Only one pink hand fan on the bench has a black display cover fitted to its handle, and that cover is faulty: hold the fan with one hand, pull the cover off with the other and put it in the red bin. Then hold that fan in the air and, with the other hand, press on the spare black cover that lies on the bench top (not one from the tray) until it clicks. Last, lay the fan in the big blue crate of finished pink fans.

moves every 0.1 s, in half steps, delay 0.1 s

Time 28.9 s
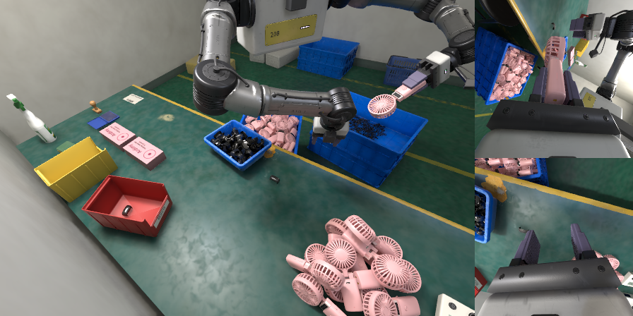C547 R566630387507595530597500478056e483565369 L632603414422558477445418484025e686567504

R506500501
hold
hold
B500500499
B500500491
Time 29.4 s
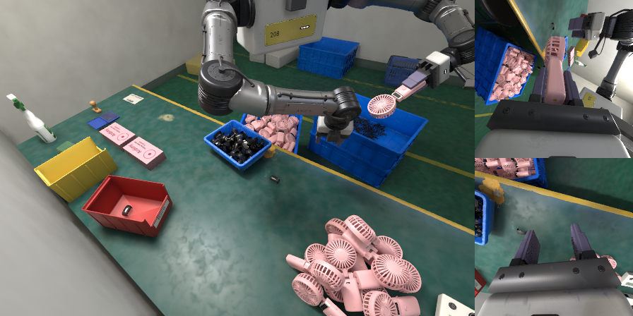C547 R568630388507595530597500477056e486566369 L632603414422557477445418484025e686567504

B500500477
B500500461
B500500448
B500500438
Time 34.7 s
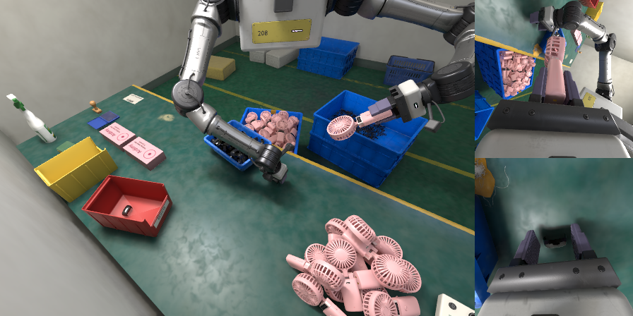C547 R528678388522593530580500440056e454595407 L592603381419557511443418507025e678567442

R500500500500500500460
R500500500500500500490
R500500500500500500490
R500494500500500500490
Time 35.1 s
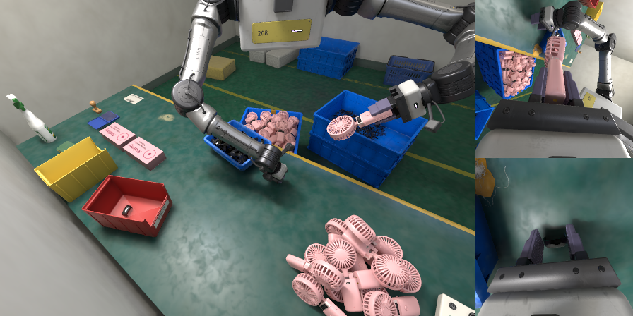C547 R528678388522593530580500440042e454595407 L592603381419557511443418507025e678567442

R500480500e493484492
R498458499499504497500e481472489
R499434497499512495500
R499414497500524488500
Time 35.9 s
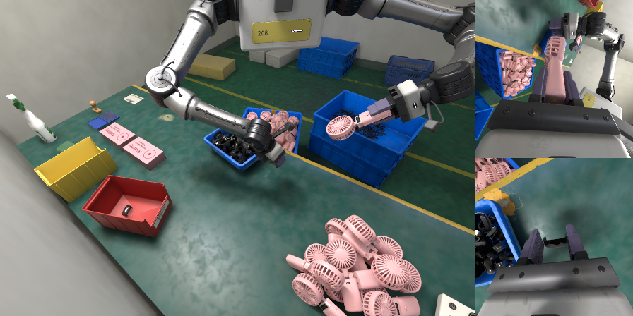C547 R527649388543588520557490419042e437583407 L591603382419557511443418507025e678567442

R492384498510554467500e422472538 L451498502
R493382496512552463500e429476542 L448498502
R493382496515550462500e437476542 L448500502
R495382497517546463500 L448500502
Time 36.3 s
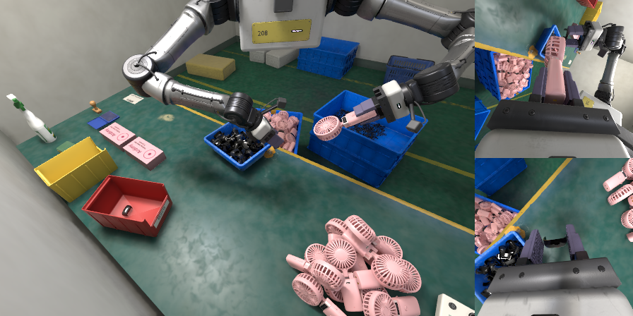C547 R525624387568573504518488402042e421577415 L580603382419558511443418507025e675570437

R496382495517538466500 L446500501
R513394494514530471500 L446498501
R540412491511520481500 L448498502
R557444489506510490500 L450498503
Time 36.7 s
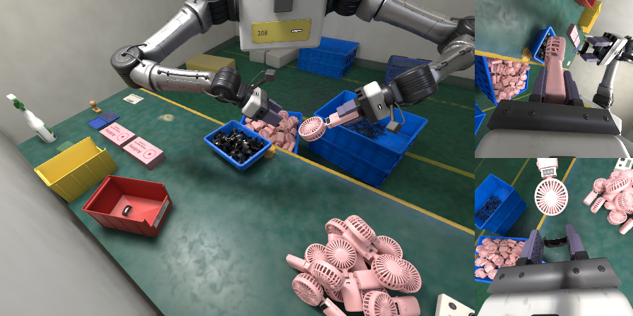C547 R526600386582557491490498400042e412572421 L568603382419557511443418507025e670573430

R556484491 L451498502
R542510494 L448500502
R527514497e523508483 L446500501
R515510497e512502491 L451500502
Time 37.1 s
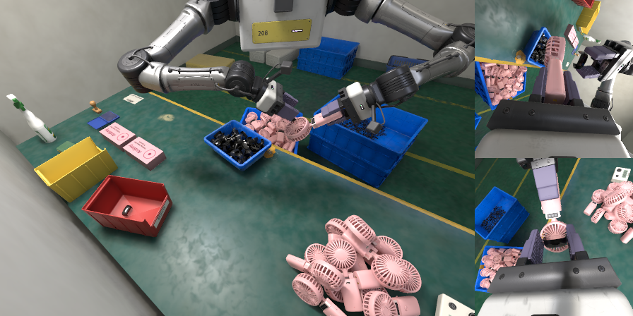C547 R537597385583555490488500401042e420572414 L557603383419558511443418507025e664576423

Re505500496 L455500502
L469498501
L486498501
hold
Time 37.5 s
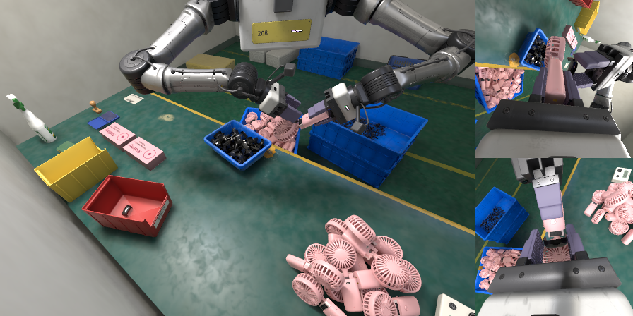C547 R538598385583555490488500401042e422573413 L549603383419557511443418507025e658577418

hold
hold
hold
R503502499501502498500
R507506500
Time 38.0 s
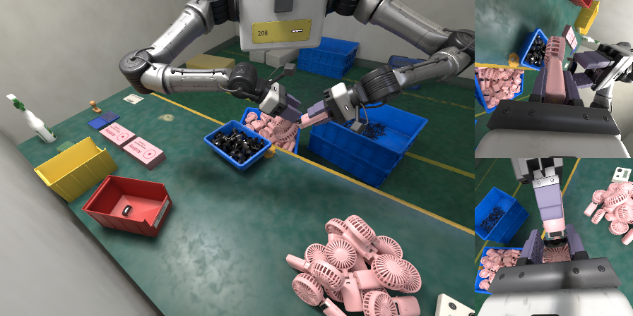C547 R538598384583555490488500401042e422572413 L549603383419557511443418507025e658577418

R509508501499500497500
R507510500
R508510498
R508508498
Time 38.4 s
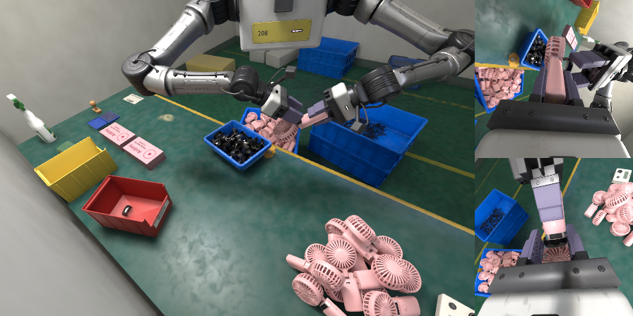C547 R540600384584553489487500401042e423574413 L549603383419557511443418507025e658577418

R507508500
R507510500
R507510500
R507508500
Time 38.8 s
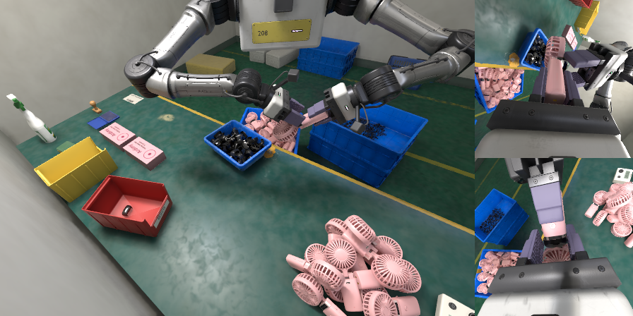C547 R542602384584553489488500401042e424576412 L549603383419557511443418507025e658577418

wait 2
L500500500
hold
R501500498
R504504498
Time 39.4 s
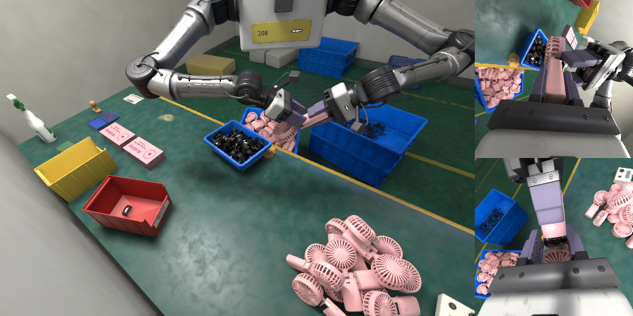C547 R543602384584553489487500401042e425576412 L549603383419557511443418507025e658577418

R507508500
R507510500
R505512499499500497500
R505512499
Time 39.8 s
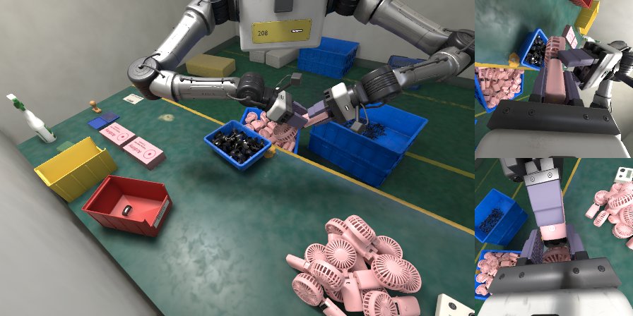C547 R544604384584553489488500401042e426577411 L549603383419558511443418507025e658577418

R504514500499500497500
R507516500499500497500
R507518500
R504514500501502498500
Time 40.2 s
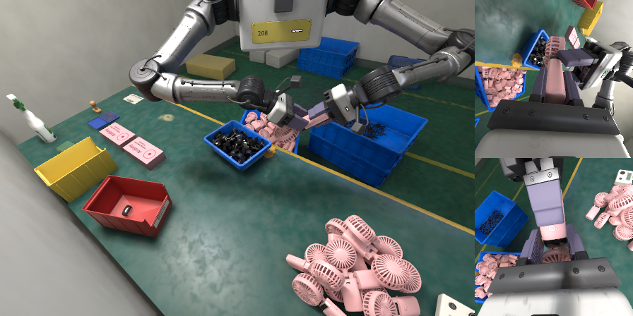C547 R545606384585551489488500401042e427579412 L550604383421560510440420508025e658577418

hold
R502506501501500503500
R500500500500500504500
R497496501500500504500
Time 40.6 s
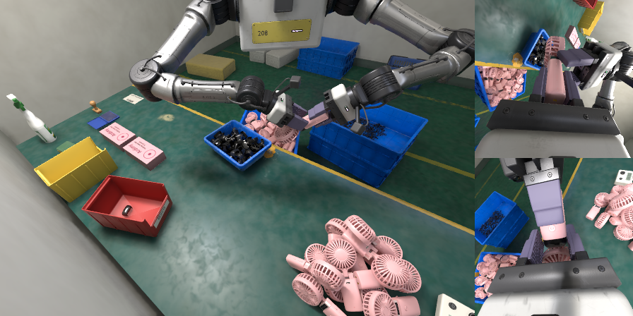C547 R544605384585551489488500401042e427580412 L550604383421560511441420508025e658577417

R495492501501500505500
R493490500
R493490500501500503500
R496492500
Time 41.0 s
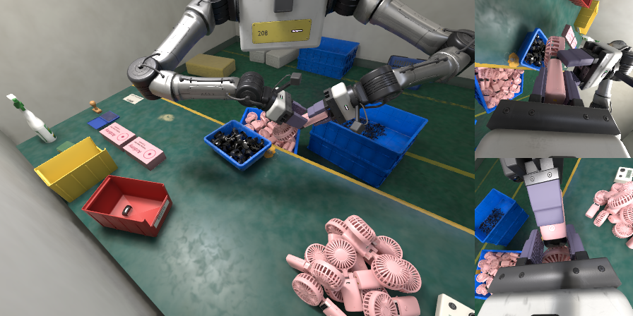C547 R543604384584554490488500401042e426578411 L549602383419557511443418507025e658577418

hold
hold
R500500500
R502502501
R500502500
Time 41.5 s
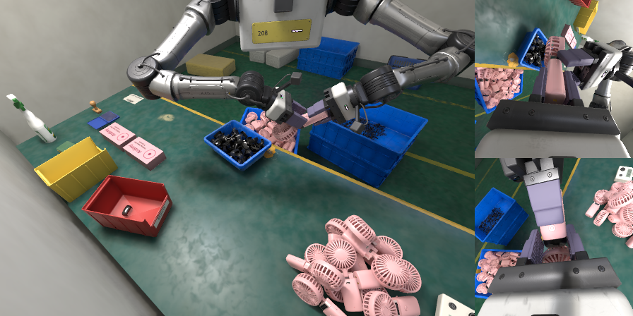C547 R543604384583554490488500401042e426577411 L549602383418557511444418507025e658578418

R500500500
hold
hold
B498501499
B494504495
